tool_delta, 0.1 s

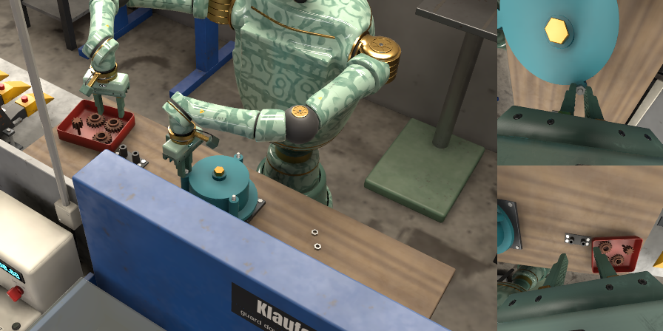R -345 1183 1379, 0 100 0, -98 0 19, 48. L -136 1252 1224, 0 100 0, -56 0 -83, 16. Base. Camera 1404, 2 71 71, 100 -3 0

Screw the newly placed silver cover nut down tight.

R500500500 L501500501500500553484 B500500500
